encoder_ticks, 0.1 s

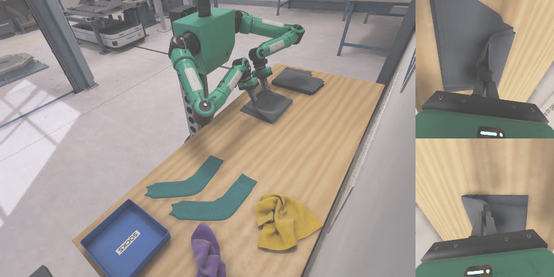R joints 61 32 -81 135 44 -100 4, 423 -66 918, 37 8 -92, -93 1 -37, 7. L joints 74 33 -94 135 48 -91 11, 425 68 917, 39 -8 -92, 92 -1 39, 8. Torso joints 652. Base. Camera 990 -1056 1646, -53 53 -67, 77 63 -10
2742,2411,1122,3580,2551,914,2094,7,2886,2422,978,3583,2591,1014,2171,8,652,0,0,2048

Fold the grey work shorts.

2705,2407,1059,3617,2438,900,2133,4,2845,2406,925,3616,2482,979,2227,7,652,0,0,2048
